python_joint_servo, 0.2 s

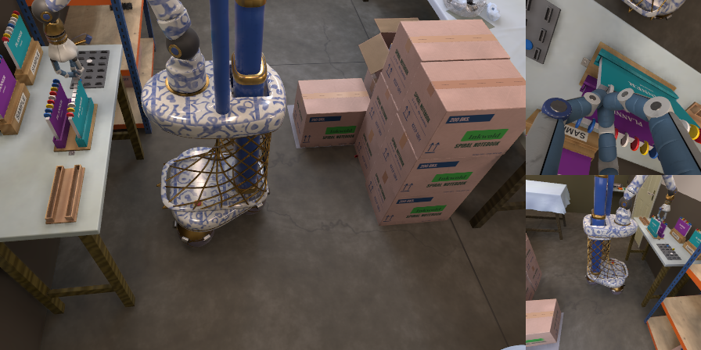R joints 29 18 34 117 -13 50 -78, 447 2 950, -1 -1 -100, -1 100 -1, 6, tips 0 -16 148, 5 -7 139, -5 -7 139. Torso joints 513. Base. Camera -20 1178 1915, -12 -58 -80, -99 12 6
arm.servo_j([0.505, 0.309, 0.596, 2.035, -0.234, 0.870, -1.356])
arm.gripper.move(0.006)
arm.move_thumb(0.000, -0.016, 0.148)
arm.move_index(0.005, -0.007, 0.139)
arm.move_middle(-0.005, -0.007, 0.139)
torso.move(0.513)
base.move(0.000, 0.000, 0.000)

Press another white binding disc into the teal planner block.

arm.servo_j([0.509, 0.321, 0.592, 2.038, -0.237, 0.862, -1.361])
arm.gripper.move(0.035)
arm.move_thumb(0.000, 0.021, 0.122)
arm.move_index(-0.025, -0.015, 0.116)
arm.move_middle(0.025, -0.015, 0.116)
base.move(0.000, 0.000, 0.001)
